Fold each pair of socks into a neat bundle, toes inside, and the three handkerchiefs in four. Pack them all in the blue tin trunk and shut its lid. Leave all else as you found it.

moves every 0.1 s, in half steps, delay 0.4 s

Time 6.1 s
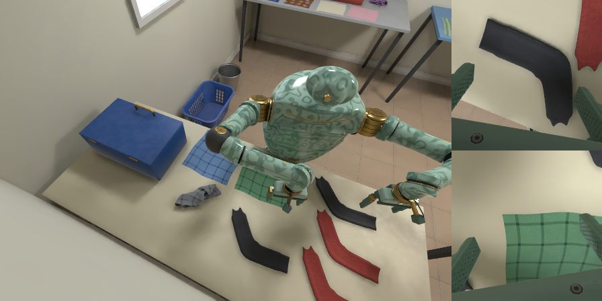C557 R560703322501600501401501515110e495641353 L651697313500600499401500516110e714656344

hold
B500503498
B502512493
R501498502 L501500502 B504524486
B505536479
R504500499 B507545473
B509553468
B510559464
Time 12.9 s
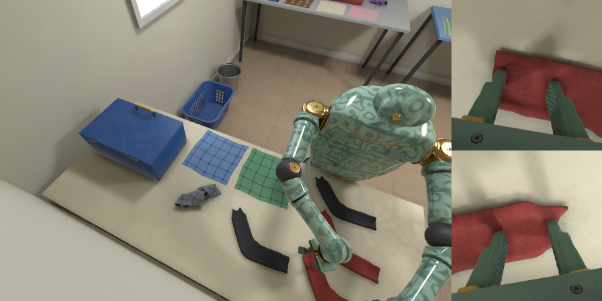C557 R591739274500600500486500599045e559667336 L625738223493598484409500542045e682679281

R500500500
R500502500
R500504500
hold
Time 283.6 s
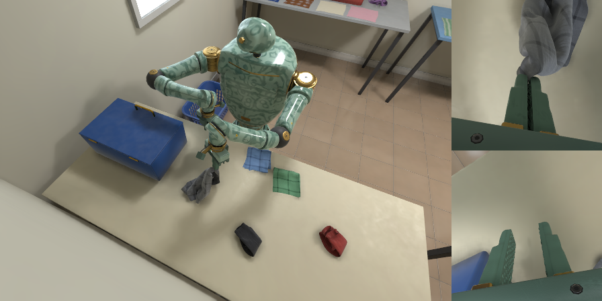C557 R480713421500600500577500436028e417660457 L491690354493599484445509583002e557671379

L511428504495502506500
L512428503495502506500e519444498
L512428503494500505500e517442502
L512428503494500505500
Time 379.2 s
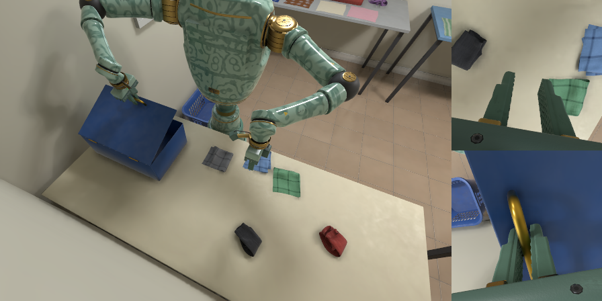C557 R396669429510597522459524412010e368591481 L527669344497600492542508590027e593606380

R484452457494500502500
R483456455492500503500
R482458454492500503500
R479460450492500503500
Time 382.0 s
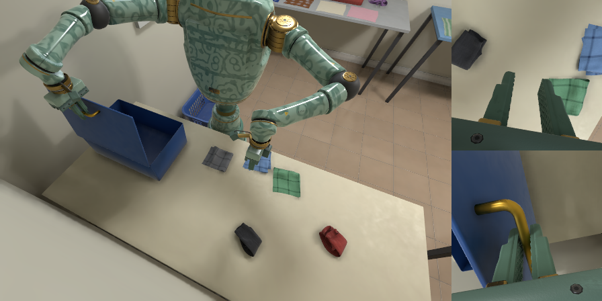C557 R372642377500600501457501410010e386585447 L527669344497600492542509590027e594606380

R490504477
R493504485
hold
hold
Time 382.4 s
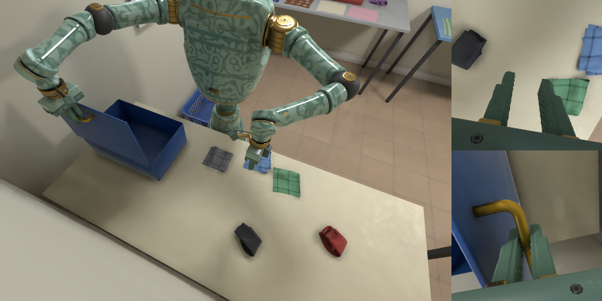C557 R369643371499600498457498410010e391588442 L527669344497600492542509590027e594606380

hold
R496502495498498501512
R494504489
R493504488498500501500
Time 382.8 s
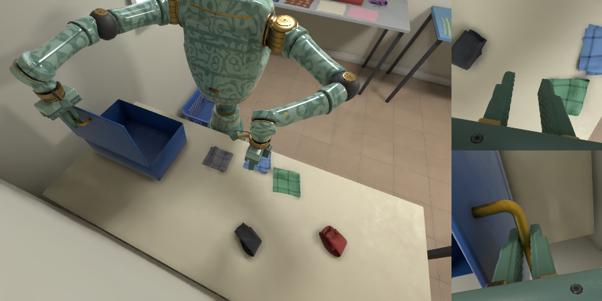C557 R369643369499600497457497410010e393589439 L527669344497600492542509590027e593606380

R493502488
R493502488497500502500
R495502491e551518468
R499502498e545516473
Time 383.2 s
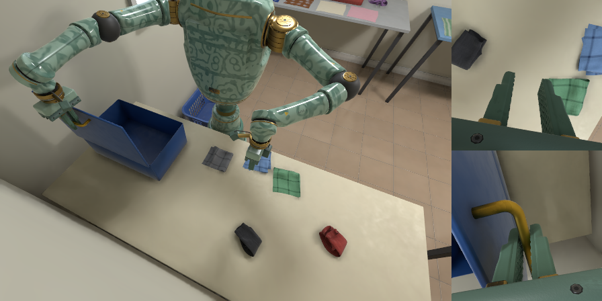C557 R368643367498600497458496410010e397591436 L527669344497600492542508590027e594606380

Re523508487
R501498502500500500500
hold
hold
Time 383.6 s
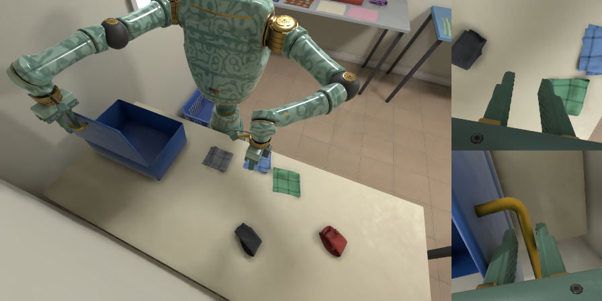C557 R367644365498600495458495410022e404593431 L527669344497600492542508590027e594606380

R500500500
hold
hold
hold
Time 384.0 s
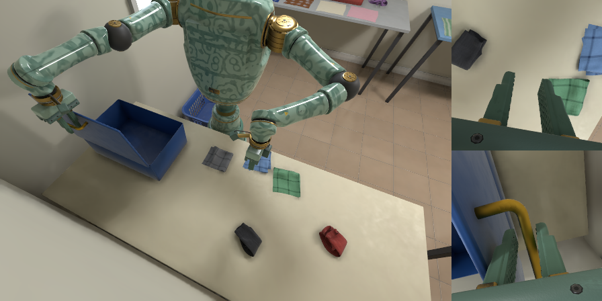C557 R367644365498600496458495410022e406594429 L527669344497600492542509590027e594606380

hold
R499492498498500501500e474490515
R499486498496500501500e446478535
R498482501494500502500e444474541
R501480504492500503500e447476539
R502474499491500505500
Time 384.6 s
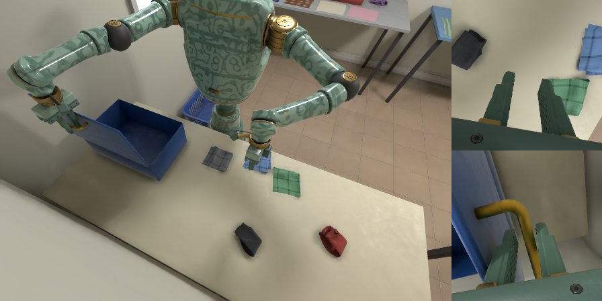C557 R367644365498600495458495410022e406594429 L527669344497600492542508590027e594606380

R500476497490500503500
R498476494488500504500
R495482494487500505500
R492488486485500507500
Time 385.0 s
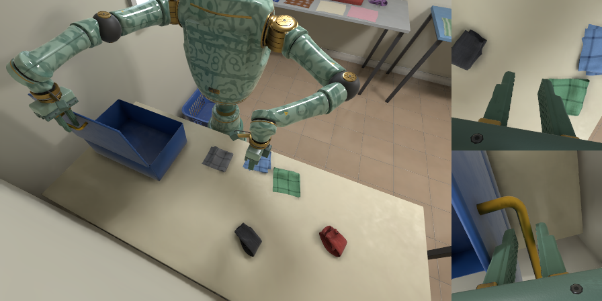C557 R367641365495599491458490410022e394588438 L527669344497600492542508590027e594606380

R491494479487498505500
R492498476487498505500
R490500475487500505500
R490502477488500504500
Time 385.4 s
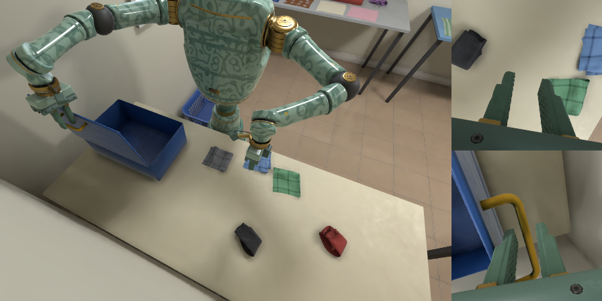C557 R366637364492598484458482411022e390586442 L527669344497600492542508590027e594606380

R490502477489500506500
R490502477489500506500
R491504479491500505500
R492504483492500503500
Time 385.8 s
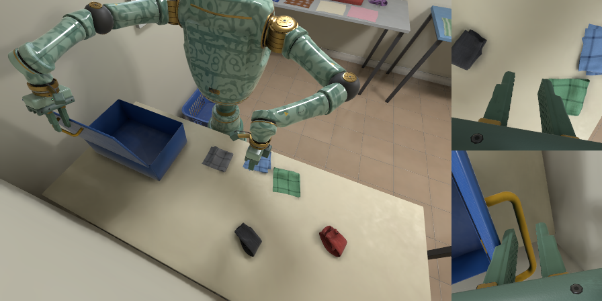C557 R364636358487595473460470413022e389587443 L527669344497600492542508590027e594606380

R494504489494500502500
R498500494
hold
hold
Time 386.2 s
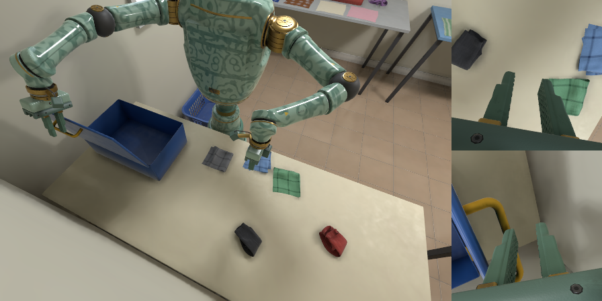C557 R362637353484593467461463415022e391589441 L527669344497600492542509590027e594606380

hold
R500488503500500500523
R501476504
R503464508
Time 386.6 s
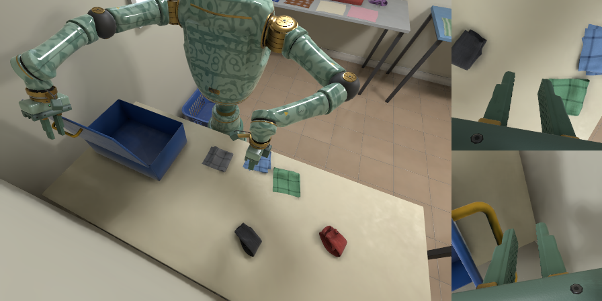C557 R361638352484592465461461416022e391589441 L527669344497600492542509590027e594606380

R506458511
R507462515502500499500
R510470520
R517480525503502498500
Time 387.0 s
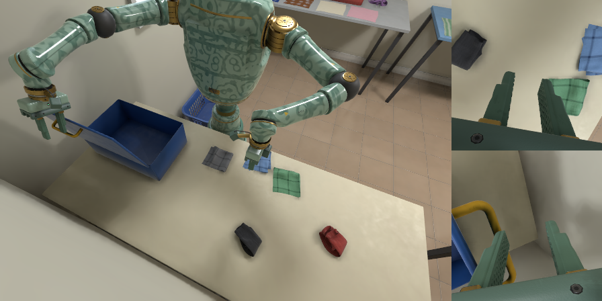C557 R361635352484592465461461416045e391588441 L527669344497600492542508590027e594606380

R523484530506500498500e483478526
R536490540508500497500e477476536
R547492547508500497500e474474541
R555494551508500497500e476474541
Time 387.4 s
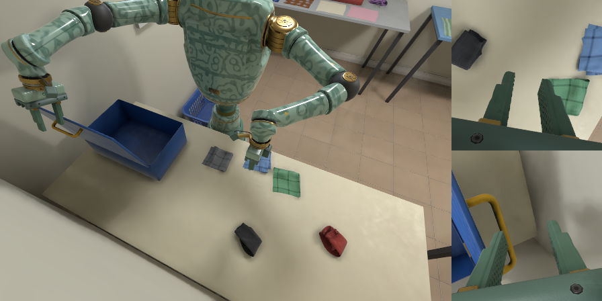C557 R363628355484592466461462416045e389584444 L527669344497600492542508590027e594606380

R559496550509500495500
R561502546509500495500
R564504539506500495500
R564512536506500495500
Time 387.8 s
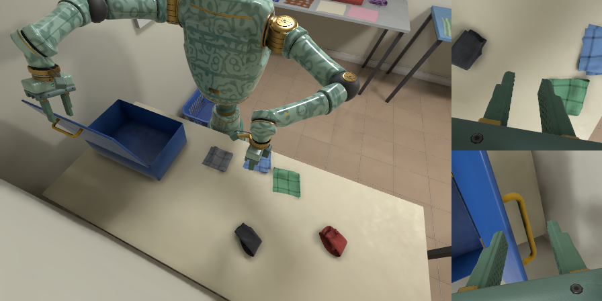C557 R371625364485594470460467415045e383577454 L527669344497600492542508590027e594606380

R568522536508500497500
R573530532508500497500
R578536528
R581542528505498496500
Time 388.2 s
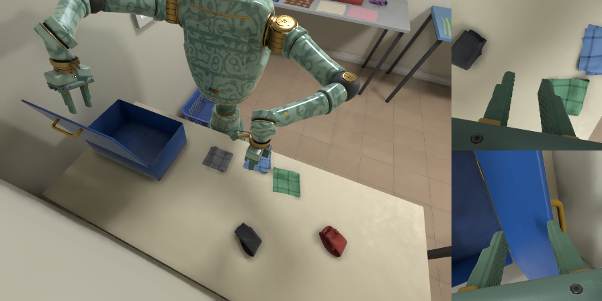C557 R384626373488596474459472413045e380574459 L527669344497600492542508590027e594606380

R582548527508498497500
R584556526508500497500e517500474
R585558525508500497500
R588562525506500495500
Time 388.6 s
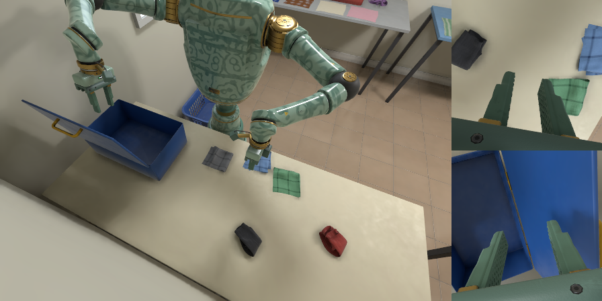C557 R398631378489597478459475412045e381574459 L527669344497600492542508590027e594606380

R588564525505500496500
R585568525505500496500
R586568522506500498500
R584568520508500497500
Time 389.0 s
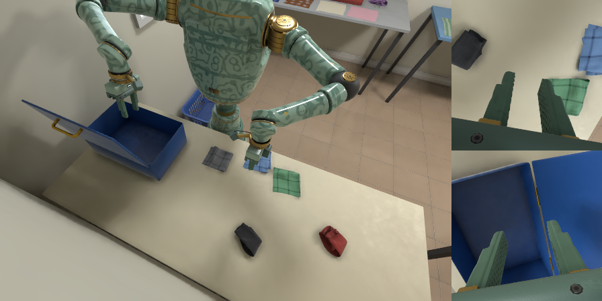C557 R415643384491598482459480411045e384574454 L527669344497600492542509590027e594606380

R583568522
R578568523505500496500
R576566522505498496500
R572560520505500496500
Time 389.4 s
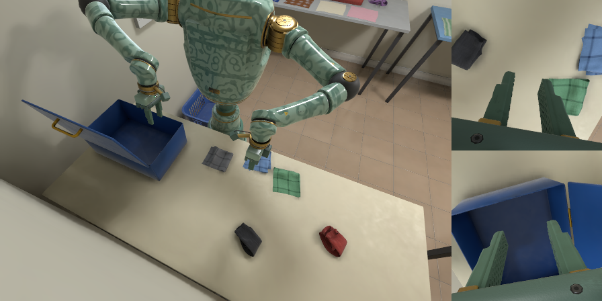C557 R436659389493599487458485410045e392580442 L527669344497600492542508590027e594606380

R569560520505500496500
R564560521503500498500
R562560520503500498500
R562560518503500498500
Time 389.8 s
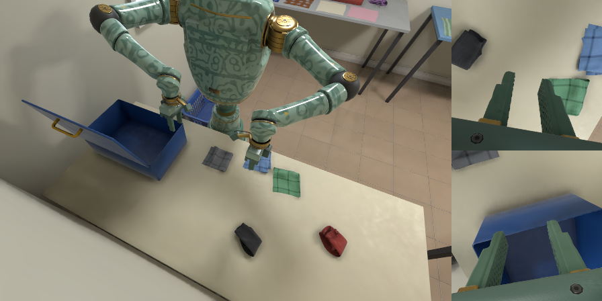C557 R452673393495599491458490410045e402588433 L527669344497600492542509590027e594606380

R562562518503500498500
R560562519
R558562519503500498500
R556564517
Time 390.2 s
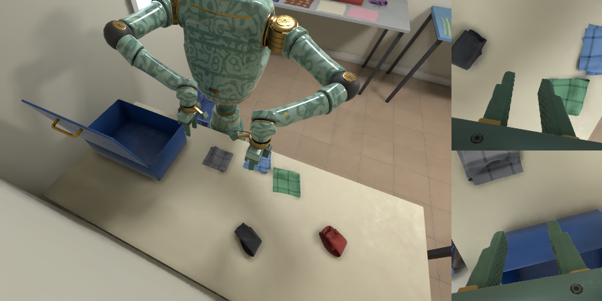C557 R466686397497600494458493410045e412597426 L527669344497600492542509590027e594606380

R555566518503498498500
R554566517
R554566514502500499500e545574508
R551568513502500499500e536592520
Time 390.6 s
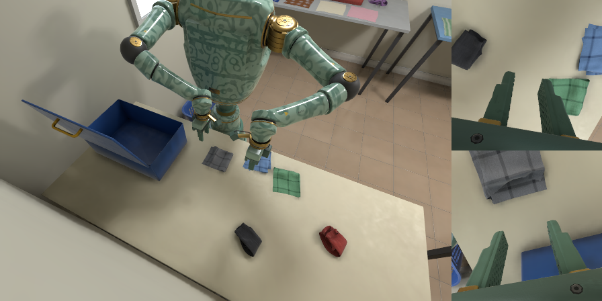C557 R477697400498600496457496410045e420605423 L527669344497600492542509590027e594606380

R548566513503500498500e533596530
R537554512e528576529
R525538509e522548521
R512518503
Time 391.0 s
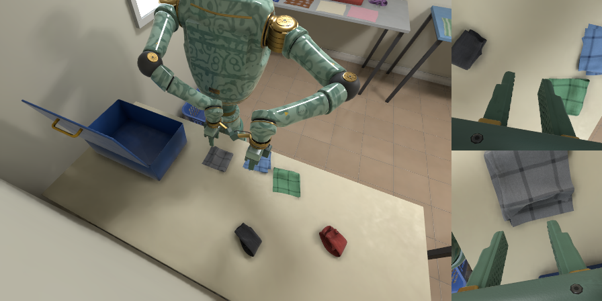C557 R490714403499600499458498409045e433624424 L527669344497600492542509590027e594606380

hold
R500500500
hold
hold
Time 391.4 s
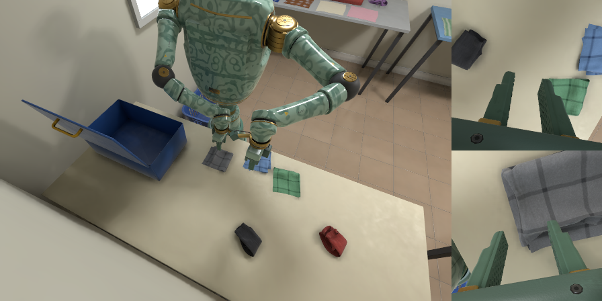C557 R497724405499600500458500409045e437635428 L527669344497600492542509590027e594606380

hold
hold
R497498500
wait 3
R503512500
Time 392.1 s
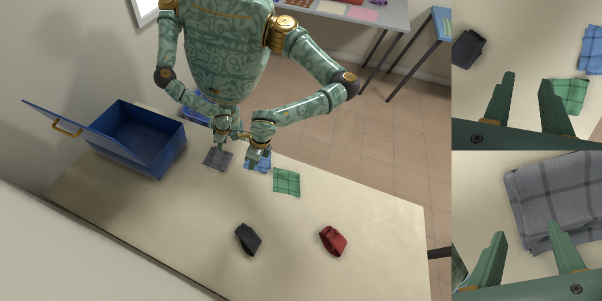C557 R498724405500600500458500409045e438636429 L527669344497600492542509590027e594606380

R506524501497500500500e510526513
R507534502494500502500e512538521
R504538502492500503500e516536520
R503536500494500502500
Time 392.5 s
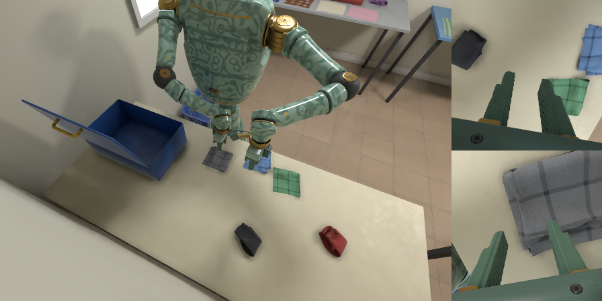C557 R497724405500600500458500409045e438635429 L527669344497600492542509590027e594606380

R500530500
R500526500
R500522500498500501500e508520514
R501518502e505522516
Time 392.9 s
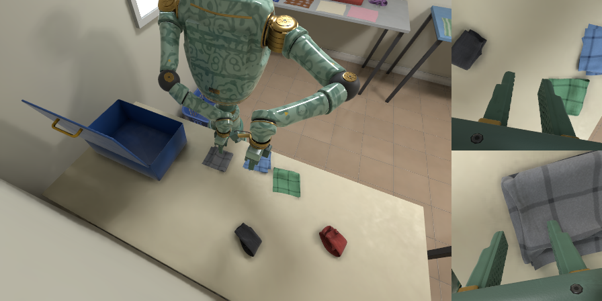C557 R498733405498600496458496409045e441643433 L527669344497600492542509590027e594606380

R500514503e504518515
R500508500e502510509
R500504500
hold
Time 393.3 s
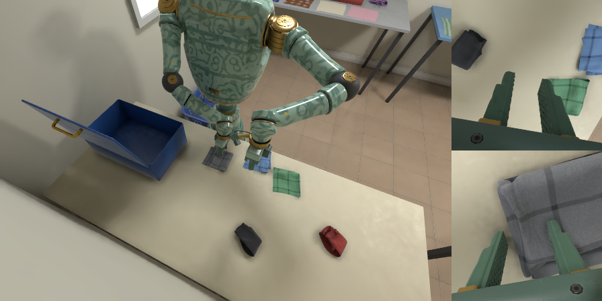C557 R498737405497600495458495409045e443646435 L527669344497600492542508590027e594606380

hold
hold
R499500498500500500497
R498502497
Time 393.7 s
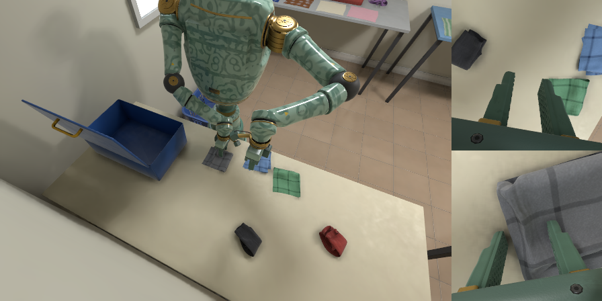C557 R498739405497600495458495409045e444648437 L527669344497600492542508590027e594606380

R496502495
R498500494500500500497
R497500492
R498500494500500500497
R498500494
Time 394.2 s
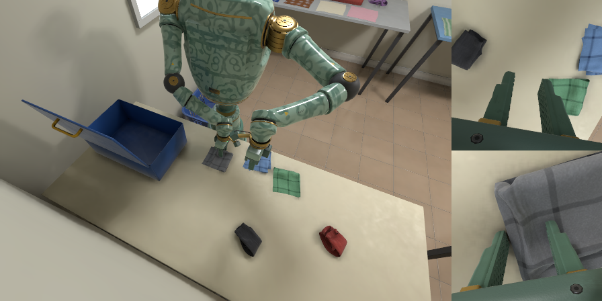C557 R498739405498600496458495409042e444648437 L527669344497600492542509590027e594606380

R498500494500500500497
R495500494
R496498495499500498497
R498498497
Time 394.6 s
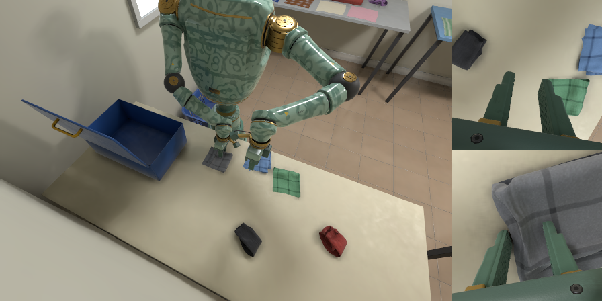C557 R498739404497600496458495409036e444648437 L527669344497600492542509590027e594606380

R499500498500500500497
R500500500
R501500502500500500497
hold
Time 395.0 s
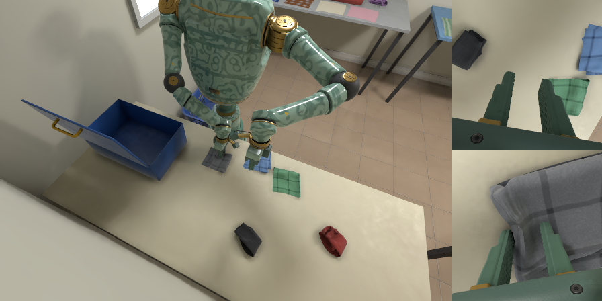C557 R497739402498600495458495409030e444648436 L527669344497600492542509590027e594606380

R498500501500500500497
hold
R500500500500500500497
hold
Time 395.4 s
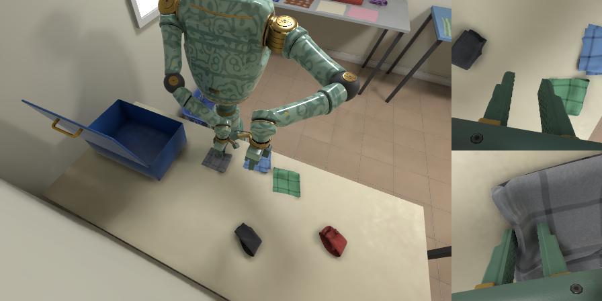C557 R497739402498600495458495409024e444648436 L527669344497600492542509590027e594606380

R501500502500500500497
hold
R501500502500500500497
hold
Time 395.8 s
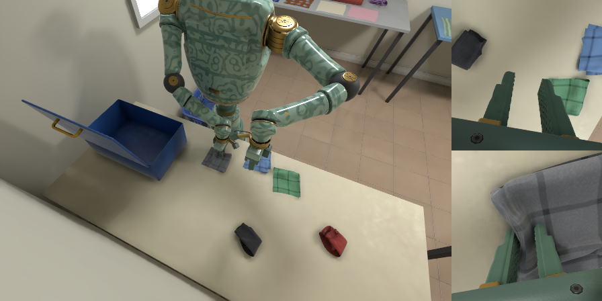C557 R497739402498600495458495409018e444648436 L527669344497600492542509590027e594606380

R500500500500500500497
R500498500500500500494
R500498500500500500495
hold
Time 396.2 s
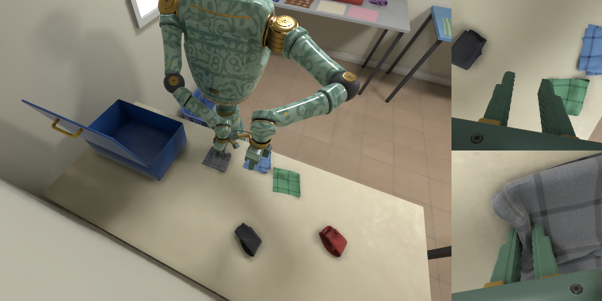C557 R497739402498600495458495409013e444648437 L527669344497600492542509590027e594606380

hold
hold
hold
hold
hold
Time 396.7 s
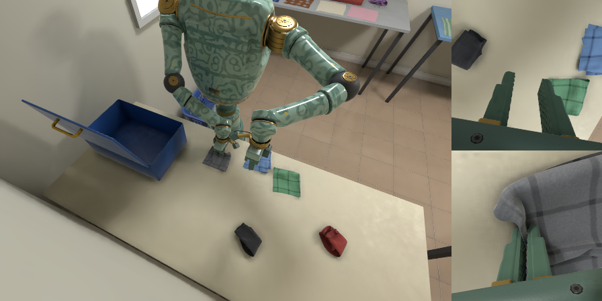C557 R497739402498600495458495409004e444648436 L527669344497600492542509590027e594606380

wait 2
R497490500
R497482500
R496474498
R496468495502500499500
R494462492
R493462491503500500500
R492464486503500500500
R491464485504500499500
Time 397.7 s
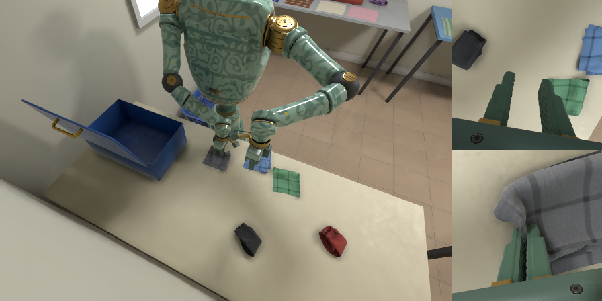C557 R496735402498600495458495409004e441646435 L527669344497600492542509590027e594606380

R488462481
R487462477503500498500
R486462475
R484460477
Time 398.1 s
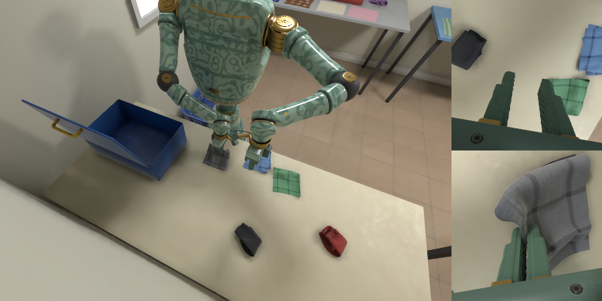C557 R495727399498600497458497409004e438642432 L527669344497600492542509590027e594606380

R482458476503500500500
R480456475
R479454476
R478452479e479466489
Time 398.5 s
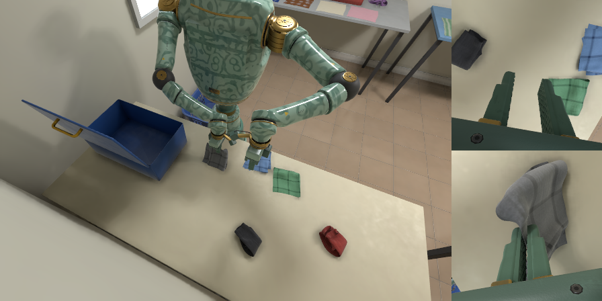C557 R492720395500600499458499409004e435638430 L527669344497600492542509590027e594606380

R475452484500502500500e476464488
R476450488500504500500
R477450493500506500500
R475450494500508500500
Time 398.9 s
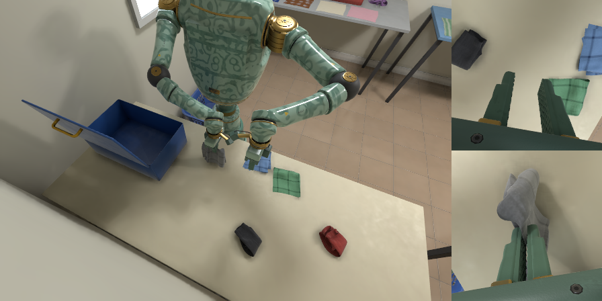C557 R488710389500600500458500409004e430631427 L527669344497600492542509590027e594606380

R478450497500508500500
R477450500500508500500
R481460502500506500500
R486472501501504502500
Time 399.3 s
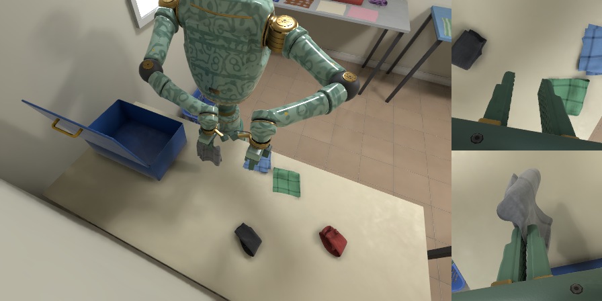C557 R483701387500600500456500410004e426626426 L527669344497600492542509590027e594606380

R493486501
R498494501500502500500
hold
hold
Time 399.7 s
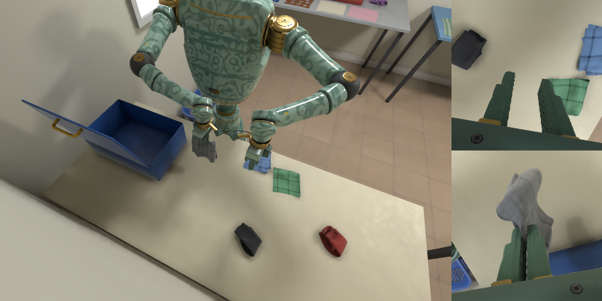C557 R478690386500600499451499413004e419618426 L527669344497600492542509590027e594606380

hold
R500500500
hold
hold
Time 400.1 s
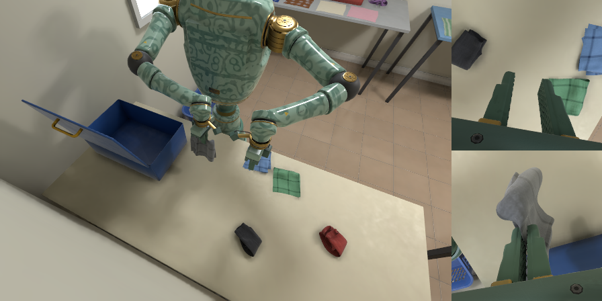C557 R478689386500600500450500413004e419618426 L527669344497600492542508590027e594606380

hold
R493478501500506500497
R482456499500512500500
R468432497500518500500
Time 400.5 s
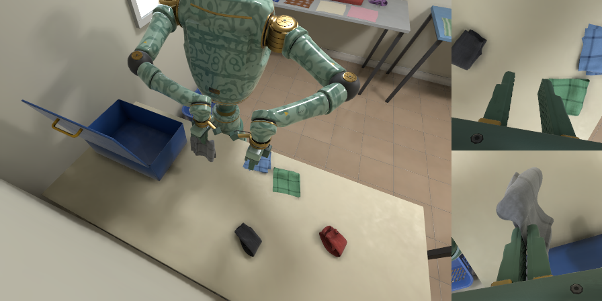C557 R477689386500600500450500413004e419618426 L527669344497600492542509590027e594606380

R460422498502522499504
R456424499502524499500
R453434501501524502500
R450450504501526502500
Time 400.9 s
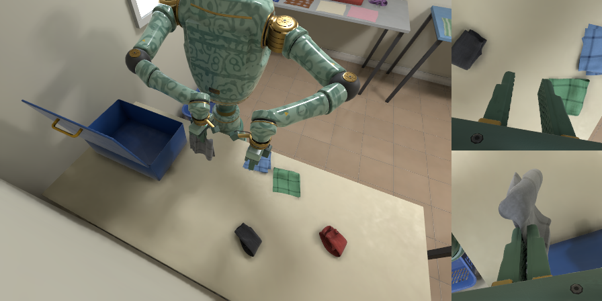C557 R476685386500600500446499416004e417615426 L527669344497600492542509590027e594606380

R447464506501528502500
R443474509500530503500
R441478508501532504500
R439482510501532504500
